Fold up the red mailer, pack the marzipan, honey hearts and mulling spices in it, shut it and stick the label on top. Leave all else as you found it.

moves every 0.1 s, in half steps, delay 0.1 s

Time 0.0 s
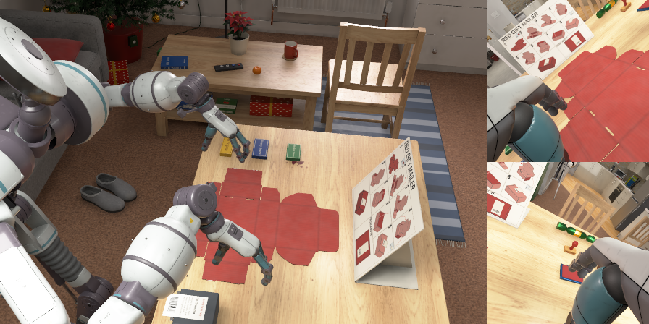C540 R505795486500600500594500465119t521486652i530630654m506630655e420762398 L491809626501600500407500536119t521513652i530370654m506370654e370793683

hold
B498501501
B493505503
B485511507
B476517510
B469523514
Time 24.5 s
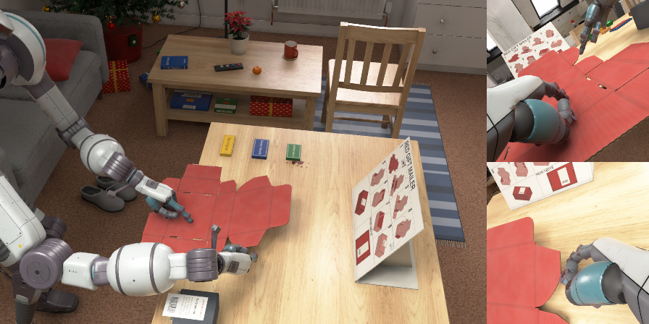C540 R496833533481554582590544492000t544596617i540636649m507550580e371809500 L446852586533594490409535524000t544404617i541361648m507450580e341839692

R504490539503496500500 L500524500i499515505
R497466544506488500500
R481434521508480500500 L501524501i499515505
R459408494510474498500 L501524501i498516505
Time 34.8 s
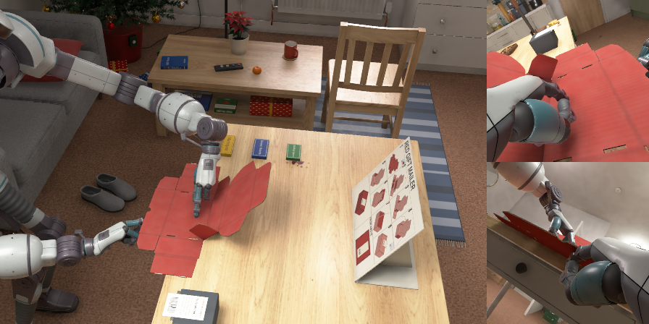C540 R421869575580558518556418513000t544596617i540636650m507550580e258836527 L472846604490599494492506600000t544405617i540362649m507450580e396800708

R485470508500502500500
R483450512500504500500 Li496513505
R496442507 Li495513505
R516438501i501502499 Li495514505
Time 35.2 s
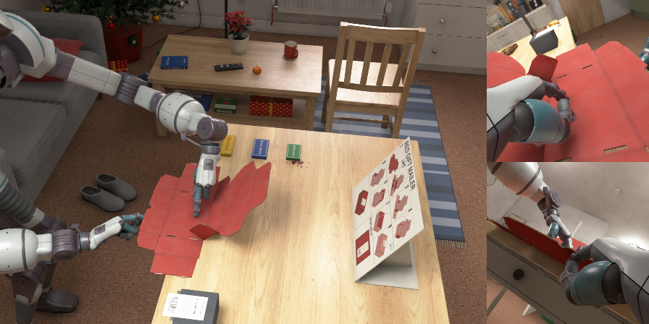C540 R418862576580558517556418512000t544596617i539633651m507550580e254836531 L472846604490599494492506600000t544405617i540362649m507450580e396800708

R531440493500500503500i501503498
R534446493498500511500
R531452493495500526500 Li496515504
R527458492494500533500i500508497e527520577
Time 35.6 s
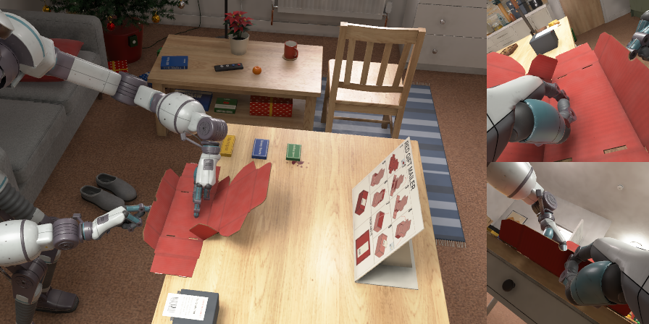C540 R423852575577562516561422514000t544596617i540626652m507550580e255837536 L472846604490599494492506600000t544405617i540363649m507450580e396800708

R527462492493500537500e544522573
R528466493493500537500i500511496e561524549 Li496515505
R532470492493502537500i500513496e580526517 Li496516505
R534478490493502537500i500514495e596528491
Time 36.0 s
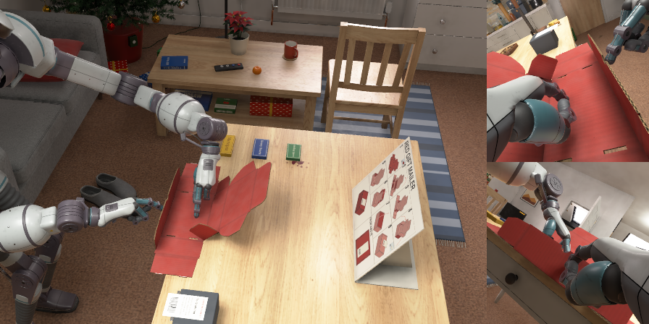C540 R426845574559580513578439518000t544596617i540629651m507550580e263841547 L472846604490599494492505600000t544405617i540362649m507450580e396800708

R536482490493502540500i499512496e609526470
R536486490493502540500i499510496e620520456 Li496517505
R538490491493502540500i499508497e627512446
R530498495494502533500i499508497e604504452
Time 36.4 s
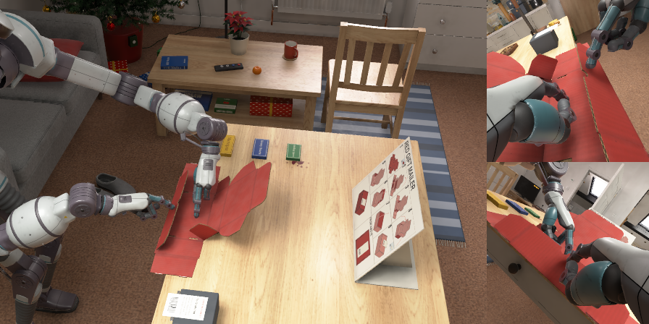C540 R431841572538592508590461520000t544596617i541639648m507550580e283845542 L472846604490599494492505600000t544405617i540363649m507450580e396800708

R520500494496502519500 Li496518506
R501506499500502500500e496496475
R487514502505502480500i499504499e437492477 Li496518506
R473520500507502469500i499503499e395486481
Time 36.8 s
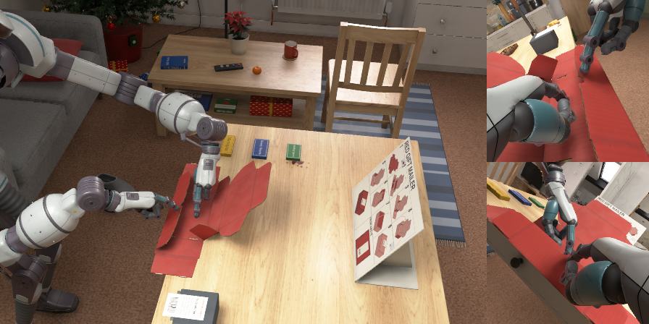C540 R432841572531595506593468521000t544596617i541642647m507550580e295846534 L472846604490599494492506600000t544405617i540363649m507450580e396800708

R462526497511500467500i499501500
R450526483513498483500
R441524464517496508500i500498501
R441520446521494528500i500496502 Li497518505
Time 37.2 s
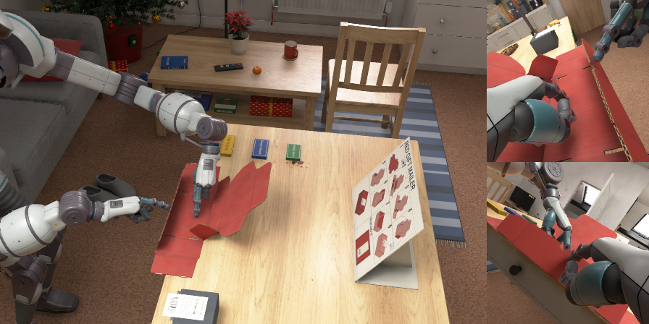C540 R424843571547587514586452518000t544596617i540645646m507550580e274842529 L472846604490599494492506600000t544405617i540363650m507450580e396800708

R452516437524492536500i500495502
R466512431523488537500i500495502
R479506429523486537500i500494502
R488502431523490537500
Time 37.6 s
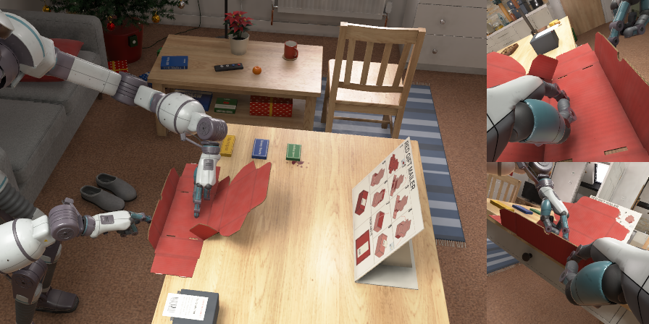C540 R414846559525592530593469518000t544596617i540639649m507550580e271834508 L472846604490599494492506599000t544405617i540364650m507450580e396800708

R492500441524498536500
R494494456525506532500 Li496518504
R495492470527514530500
R495490479525520529500
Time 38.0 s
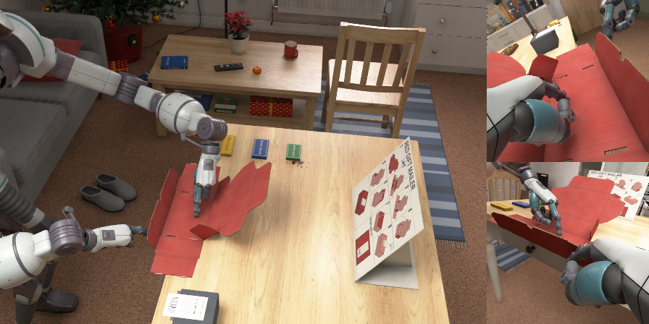C540 R411844550505589545598488514000t544596617i540636650m507550580e276827491 L472846604490599493492506599000t544405617i540364649m507450580e396800708

R495492482524522527500 Li496518505
R497494489519518521500e498510517 Li496519505
R500498494
R503502500504502504500
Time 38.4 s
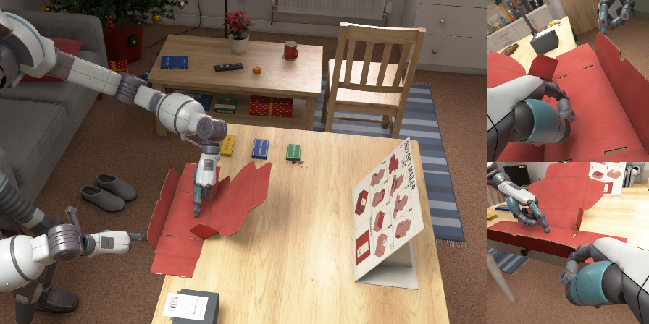C540 R409842547498581558600502500000t544596617i540636650m507550580e276828492 L472846604490599493492506599000t544405617i540364649m507450580e396800708

Li496519506
hold
R506500497
R525492488
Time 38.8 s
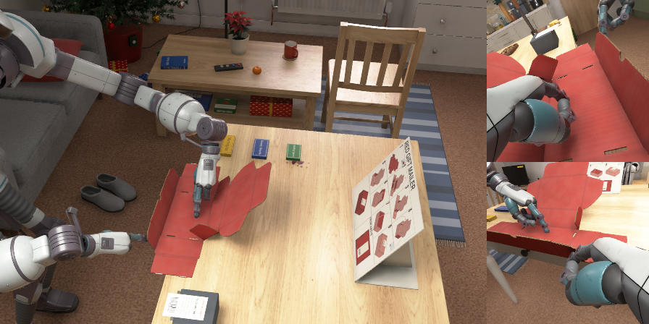C540 R409842547497581559600503500000t544596617i540636650m507550580e276829493 L472846604490599494492506599000t544405617i540364650m507450580e396800708

R547484478
R567482480500498503500
R572484490502494507500
R572482507505490515500
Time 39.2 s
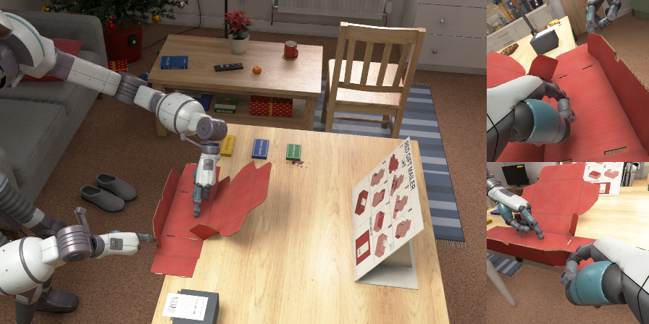C540 R418839544496581559600504502000t544596617i540635650m507550580e285829490 L472846604490599494492505600000t544405617i540364650m507450580e396800708

R569478520507486522500i500502499e624498490
R555474538508484527500
R539474549507482528500i501503499
R514478559504484525500i501503499 Li496519505
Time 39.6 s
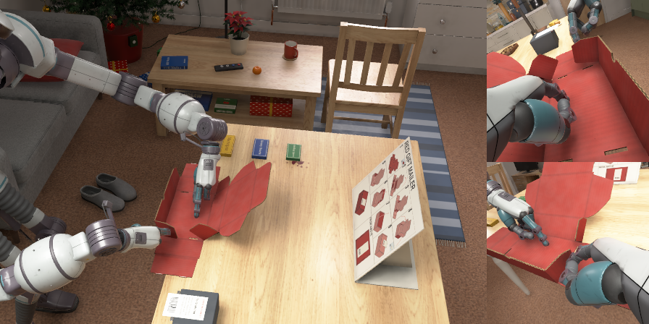C540 R429834549477576561597519512000t544596617i539635650m507550580e308828488 L472846604490599494492506600000t544405617i540364650m507450580e396800708

R492486561504488520500
R471500558503492511500
R462510550
R473510529500498503500
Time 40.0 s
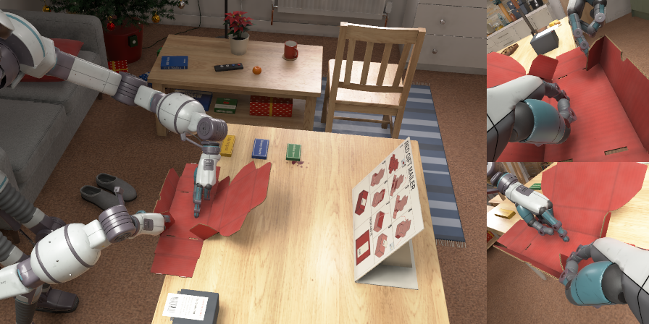C540 R425831561464571561593530520000t544596617i540638649m507550580e320828490 L472846604490599493492506599000t544405617i540364650m507450580e396800708

R493504507
R523496469500502497500i501499500 Li496519505
R537492439500506492500
R523500423498512482500i500498501
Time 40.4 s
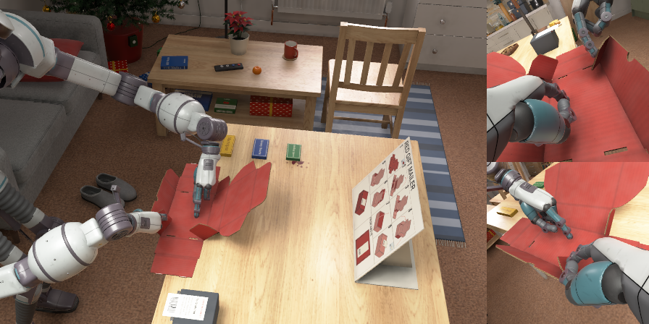C540 R425831560465572561594529519000t544596617i541637649m507550580e318828490 L472846604490599493492506599000t544405617i540364650m507450580e396800708

R500516424495514473500e420500486
R482526437492506468500
R481524453490494464500
R483524460490486464500
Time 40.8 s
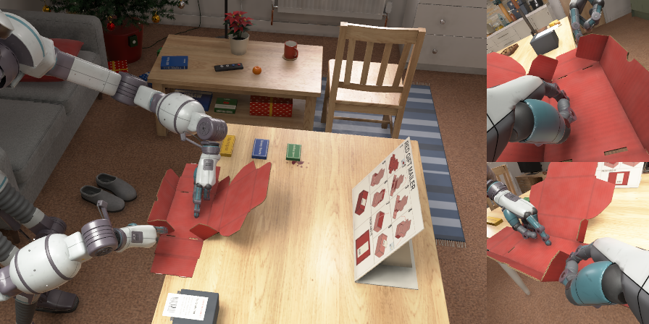C540 R425834546483579559598512513000t544596617i541636650m507550580e306827487 L472846604490599493492506599000t544405617i540364650m507450580e396800708

R484526461490482464500
R484526461489482465500
R484524461489484465500
R483524462490484464500
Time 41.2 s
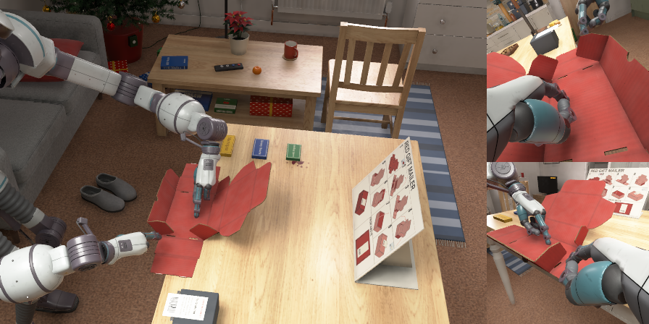C540 R422838538498585552596488525000t544596617i541636650m507550580e293825484 L472846604490599493492506599000t544405617i540364650m507450580e396800708

R483526462492484465500e442496506
R484526461492484465500
R484526461489484465500
R484530461490484464500
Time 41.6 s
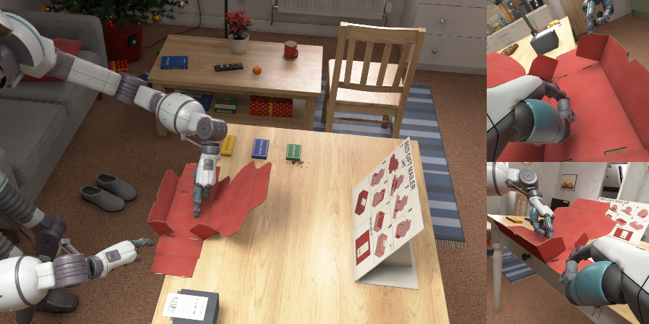C540 R419843530514587547587466536000t544596617i541636650m507550580e281824484 L472846604490599493492506599000t544405617i540364650m507450580e396800708

R487534464493486463500
R497550470497492462500
R508564480501498460500
R512576487504500460500
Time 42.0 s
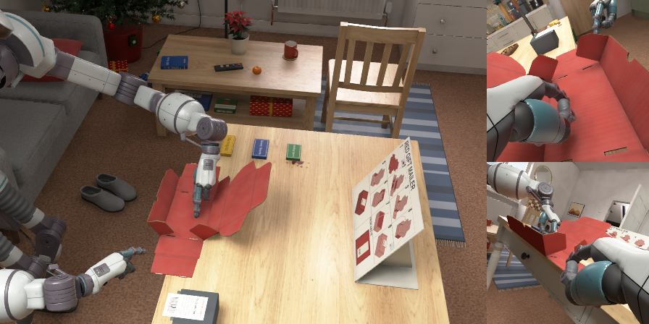C540 R417850523534582545572446544000t544596617i541636650m507550580e272825489 L472846604490599493492506599000t544405617i540364650m507450580e396800708

R517578488506502462500
R526576489507504463500
R539572490506504464500
R559556495502504474500
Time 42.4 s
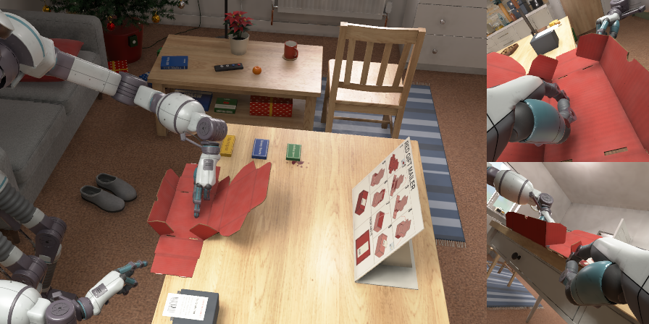C540 R422864521555568549555427539000t544596617i541636650m507550580e273836509 L472846604490599494492506599000t544405617i540364650m507450580e396800708

R569532499499506486500
R551484501498506496500
R520446499499506501500
R500422503497508503500
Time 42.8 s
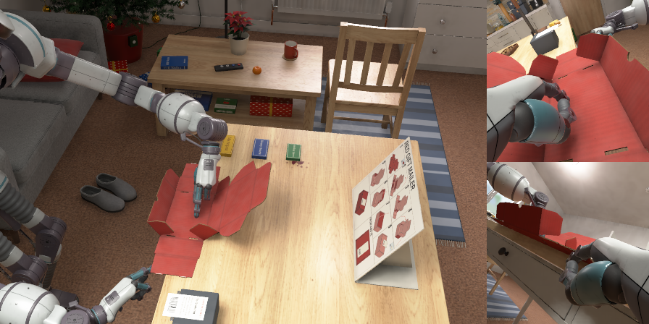C540 R433866521563561547549421537000t544596617i541636650m507550580e285841518 L472846604490599493492506600000t544405617i541364650m507450580e396800708

R497420509497508503500
R501422523496506504500i499501499
R504424531495502509500
R504428539492502512500
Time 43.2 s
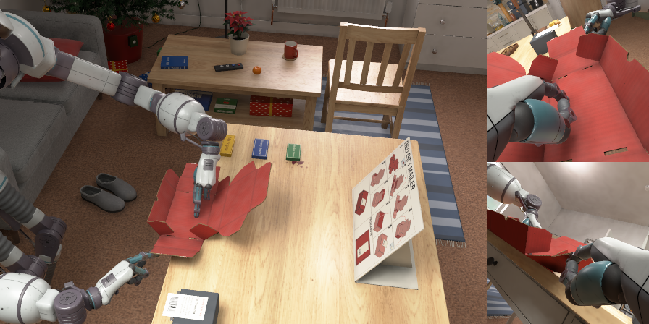C540 R432850523563565543553424537000t544596617i540635650m507550580e279839515 L472846604490599493492506599000t544405617i540364650m507450580e396800708

R506430544491500513500i500502499
R509434552489500517500
R513438556487500520500 Li496518505
R517446564485500525500e547488459
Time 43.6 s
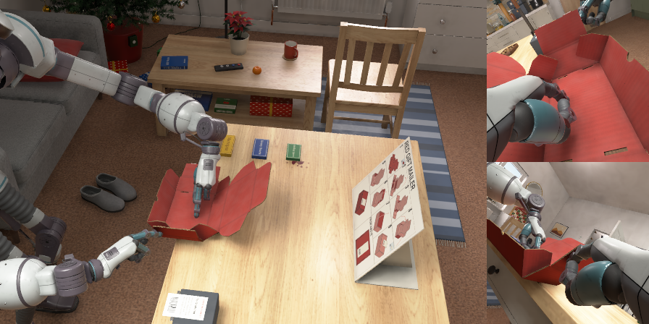C540 R433836532556574537561433542000t544596617i539635650m507550580e278834503 L472846604490599494492506600000t544405617i540364650m507450580e397800708

R518456566485500525500e562500481
R514474543491500516500i501502500e546504494
R508492515496500507500
R503502500i501502500
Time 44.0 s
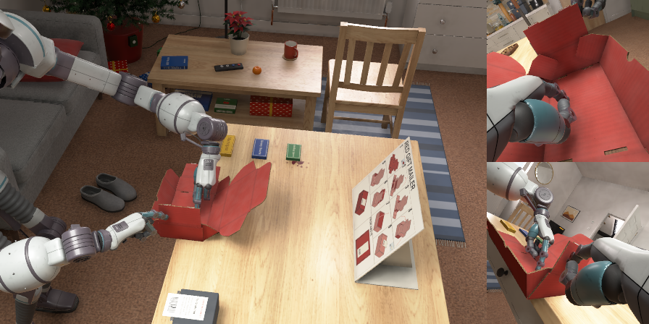C540 R434829542545584530569446547000t544596617i540636649m507550580e288833498 L472846604490599493492506600000t544405617i540364650m507450580e396800708

R500504494499502501500
R486510471495512509500
R468514446492524517500i501501499
R454512438491532522500e453502519
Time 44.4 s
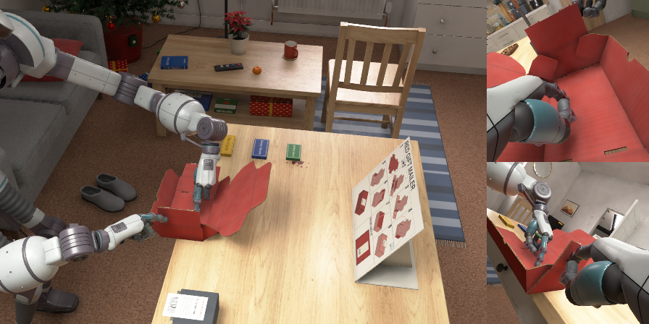C540 R432830538544586526574449545000t544596617i540638649m507550580e287833498 L472846604490599493492506600000t544405617i540364650m507450580e396800708

R444504451488532525500e457508531
R433474481488530527500i501500500
R429450505487526529500i500499501
R451456512491516522500i500498501
